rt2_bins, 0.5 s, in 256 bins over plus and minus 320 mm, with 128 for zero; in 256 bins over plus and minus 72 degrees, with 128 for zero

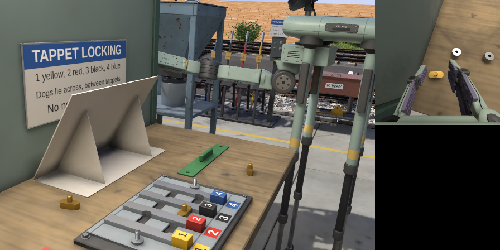R 752 536 99, -20 59 -78, 95 32 0, 48. Base. Camera -228 1715 453, 47 -84 -28, -86 -50 5

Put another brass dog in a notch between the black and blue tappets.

0 127 129 125 129 128 129 154 128 128 128
